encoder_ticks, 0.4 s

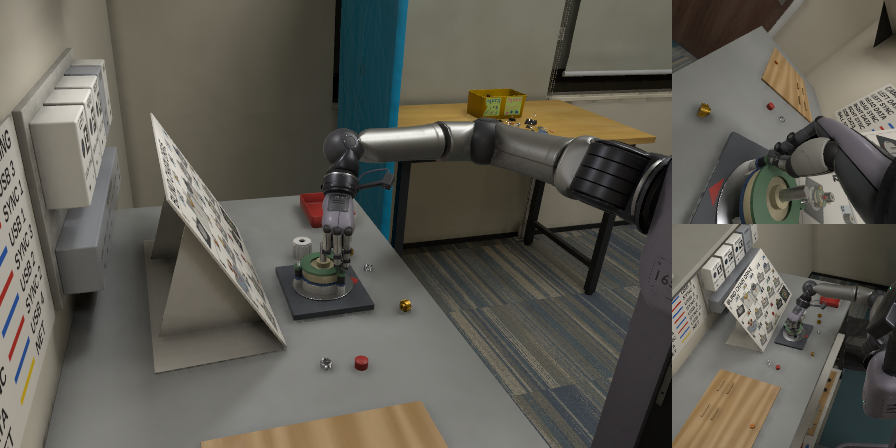R joints 114 103 68 94 -56 -71 -65, 390 -409 75, 7 10 -99, 62 77 12, 0, tips 13 35 104, 19 40 105, 5 40 105, -9 34 55. Torso joints 661. Base. Camera 872 263 546, -51 -74 -43, -83 56 4
3346,3215,2826,3113,1414,1239,1305,0,13,35,104,19,40,105,5,40,105,-9,34,55,661,0,0,2048

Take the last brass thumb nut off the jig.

3314,2954,2738,2823,1570,911,799,0,13,41,102,19,37,104,5,37,103,-9,34,51,661,0,0,2048
